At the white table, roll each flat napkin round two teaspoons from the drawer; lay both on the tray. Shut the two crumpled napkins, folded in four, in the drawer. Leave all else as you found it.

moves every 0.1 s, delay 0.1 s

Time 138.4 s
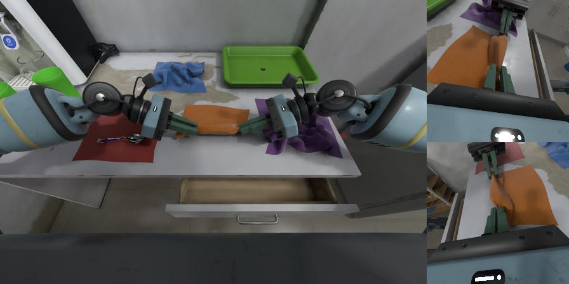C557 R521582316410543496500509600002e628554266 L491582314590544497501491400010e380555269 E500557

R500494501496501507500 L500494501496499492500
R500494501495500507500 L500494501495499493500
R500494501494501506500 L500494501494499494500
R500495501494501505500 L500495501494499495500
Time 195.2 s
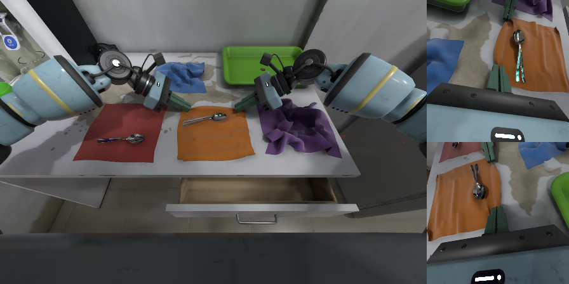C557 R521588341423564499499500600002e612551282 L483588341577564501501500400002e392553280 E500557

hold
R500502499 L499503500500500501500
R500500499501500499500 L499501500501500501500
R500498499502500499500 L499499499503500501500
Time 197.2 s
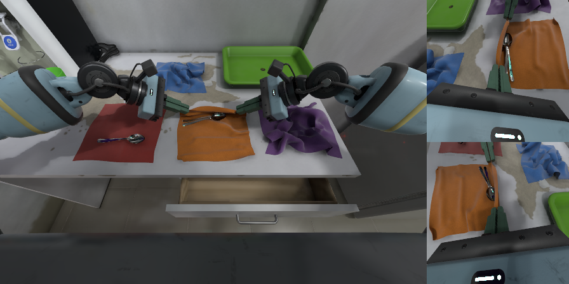C557 R521582332424561521500468595002e624547273 L483582332576561521500532405002e381551271 E500557

R500501492505500500500 L500501492505500500500
R500501492505499500500 L500501492505500500500
R500502491506500500500 L500502491506500500500
R501504490505500500500 L500503490505500500500
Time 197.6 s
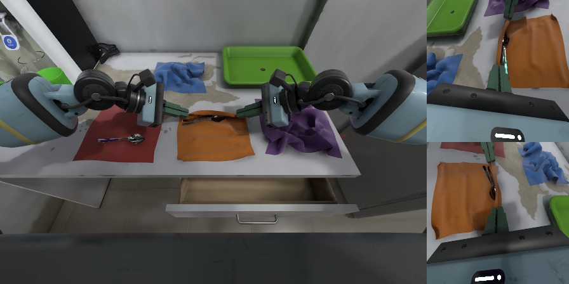C557 R521583329424559526499460592002e626547270 L483583328576559526500540408002e378551268 E500557

R500504489504500500500e506498494 L500504489504500500500
R500504490503500500500 L500505490503500500500
R500504491502500500500 L500504492503501500500e496498496
R500504494501500500500 L500503494
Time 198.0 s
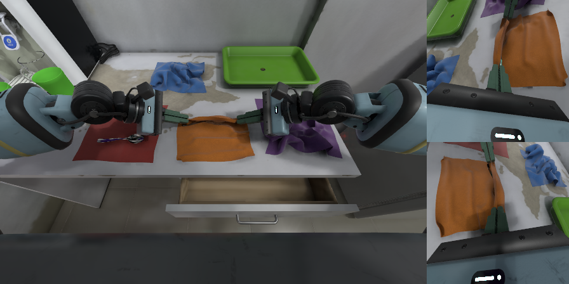C557 R521584324424558529500454589002e628547267 L483585324576557530500545411002e376551266 E500557

R500502497501500500500 L500502496501500500500
R500501498
hold
hold
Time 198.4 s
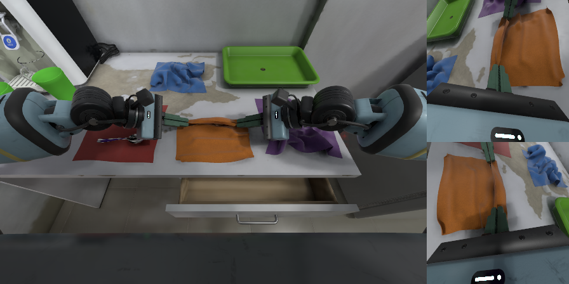C557 R521585323424557530500453588002e629547267 L483585323576557530500547412002e375551265 E500557

hold
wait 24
R500500499499500500500 L500500499499500500500
R500500499498500500500 L500500499498500500500
R500500499498500500500 L500500499497500500500
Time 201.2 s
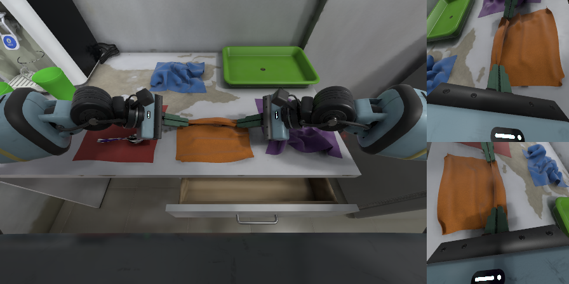C557 R521585322424558529500454589002e629547267 L483585322576557530500546411002e375551265 E500557

R501500499498500500500 L500500499497500500500
R501500499497500500500 L501500498498500500500
R500500499497500500500 L501500498497499500500
R500500498497499500500 L500500498497499500500
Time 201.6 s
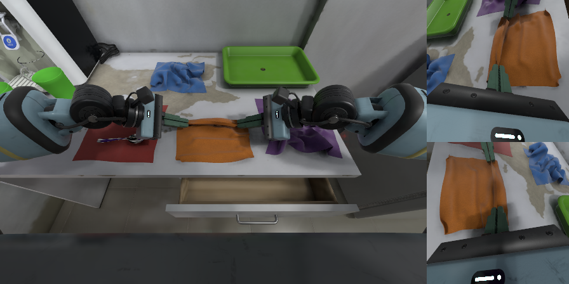C557 R521585322424559527500458591002e629547267 L483585322576559527500542409002e375551266 E500557

R500500498497499500500 L500500499497500500500
R500500499498500500500 L500500499
R500500499498500500500 L500500499498500500500
hold
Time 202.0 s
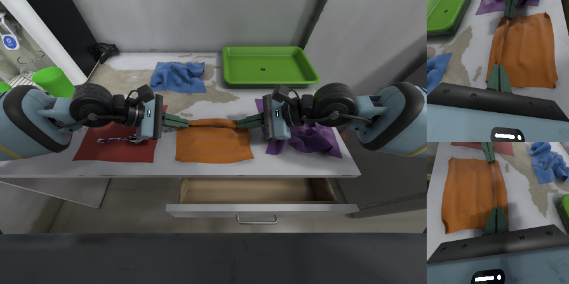C557 R521585321424560524499461592002e628547267 L483585321576560525501539408002e376551266 E500557

hold
hold
R500501500500500500515 L500500500500500500512
R500501500500500500512
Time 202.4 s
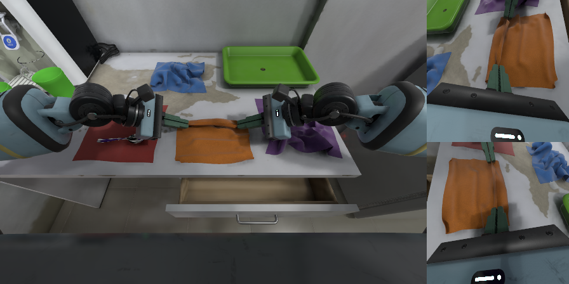C557 R521585321423560524499462593002e628547267 L483585321576560525501538407003e376550266 E500557

hold
hold
hold
R500500500499500500500 L500500500499500500500
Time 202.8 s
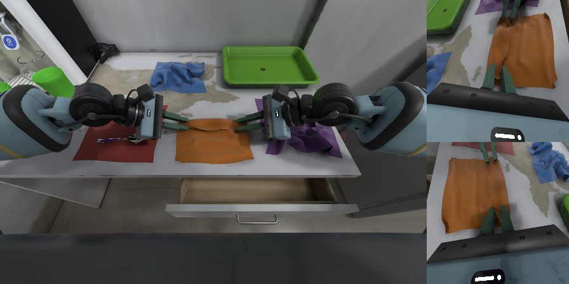C557 R521585321423560524499462593014e628547267 L483585321576560525501538407014e376550266 E500557

R500500500498500500500 L500500499498500500500
R500500500497500500500 L500500499497500500500
R500500499497500500500 L500501499497500500500
R500500498496500500500 L500501499496501500500
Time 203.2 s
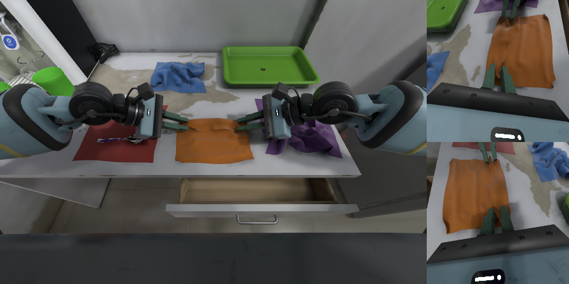C557 R521585321423561521499466594014e628547268 L483585321576561523501534406014e376550266 E500557

R500500498495500501500 L501500499495501500500
R500501499495500501500 L500500499495500500500
R500501499495501500500 L500501498495500500500
R500501499495501500500 L500501498494500500500
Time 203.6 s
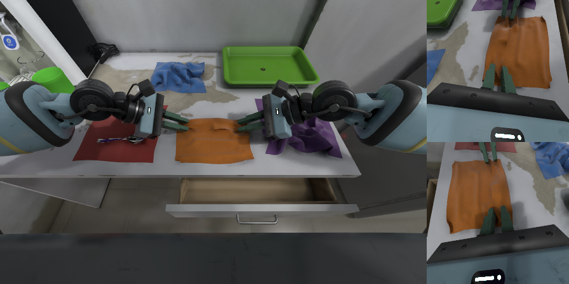C557 R521586320423562517500473596014e628548268 L483586320576562517500527404014e377551267 E500557

R500501498495500500500 L500501498494500500500
R500501497494500500500 L500500498495500500500
R500501497494500500500 L500501497495500500500
R500501497495500500500 L500501497495500500500
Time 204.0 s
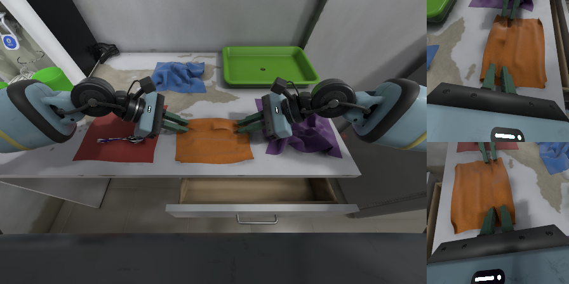C557 R521586319423563512500482598014e627548269 L483586319576564512500518402014e378551268 E500557

R500501497495500500500 L500501497495500500500
R500501497494500500500 L500501497495500500500
R500501495495500500500 L500501495494500500500
R500501491495500500500 L500501491494500500500
